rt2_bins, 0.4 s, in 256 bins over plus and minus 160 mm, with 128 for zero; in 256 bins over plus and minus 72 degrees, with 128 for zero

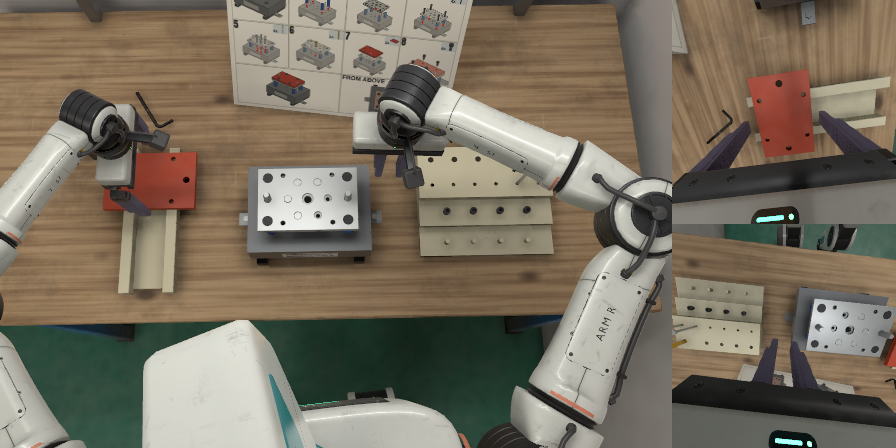R 495 -176 180, 0 0 -100, 14 99 0, 23. L 573 255 65, 0 0 -100, -100 10 0, 128. Base. Camera 178 -46 1104, 25 -3 -97, -12 -99 1

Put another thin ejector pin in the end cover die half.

0 125 52 121 128 128 124 209 128 128 128 128 128 128 0 128 128 128
